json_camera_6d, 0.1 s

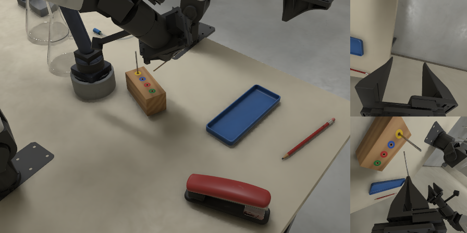R -21 -124 762, 51 20 84, -11 -95 29, 1. L 283 -259 875, 3 70 71, 60 -58 55, 75. Camera 555, 0 -72 -70
{"right": {"position": [-0.021, -0.124, 0.762], "rotation": [-0.853, 0.240, 0.463, -0.109, -0.950, 0.292], "gripper": 0.001}, "left": {"position": [0.283, -0.259, 0.875], "rotation": [-0.803, -0.410, 0.432, 0.595, -0.584, 0.552], "gripper": 0.075}}

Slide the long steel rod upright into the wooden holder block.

{"right": {"position": [-0.036, -0.123, 0.747], "rotation": [-0.777, 0.435, 0.456, -0.310, -0.894, 0.324], "gripper": 0.000}, "left": {"position": [0.283, -0.259, 0.875], "rotation": [-0.803, -0.410, 0.433, 0.596, -0.583, 0.552], "gripper": 0.075}}
